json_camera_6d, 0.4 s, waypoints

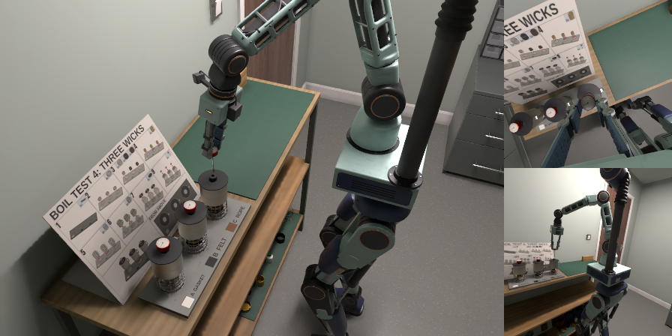R -102 -56 1164, -19 65 73, 50 -58 64, 30. Base. Camera 1004, 0 -74 -67
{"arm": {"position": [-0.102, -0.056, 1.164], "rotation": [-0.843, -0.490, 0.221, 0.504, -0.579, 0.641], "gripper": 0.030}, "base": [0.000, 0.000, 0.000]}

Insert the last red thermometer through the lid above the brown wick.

{"arm": {"position": [-0.105, -0.051, 1.169], "rotation": [-0.844, -0.490, 0.221, 0.504, -0.579, 0.641], "gripper": 0.024}, "base": [0.000, 0.000, 0.000]}
